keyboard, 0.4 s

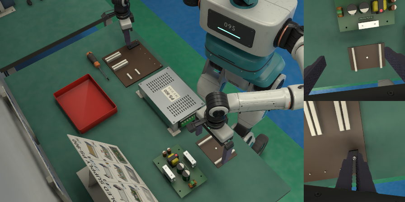R -213 1211 1226, 0 100 0, -28 0 96, 8. L 123 1099 576, 0 100 0, -57 0 82, 128. Base. Camera 1267, -6 81 58, 100 8 0

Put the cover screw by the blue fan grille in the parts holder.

R> d5 f12 w2 x8
